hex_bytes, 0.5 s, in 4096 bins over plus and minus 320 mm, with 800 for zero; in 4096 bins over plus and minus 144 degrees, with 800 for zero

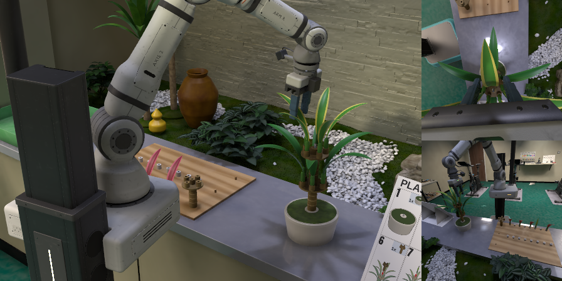R 236 620 1563, -9 99 7, 65 0 76, 46. Base. Camera 999, -1 41 91, 100 2 0

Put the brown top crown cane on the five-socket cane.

94D7A36317F27F48A23AB800800800
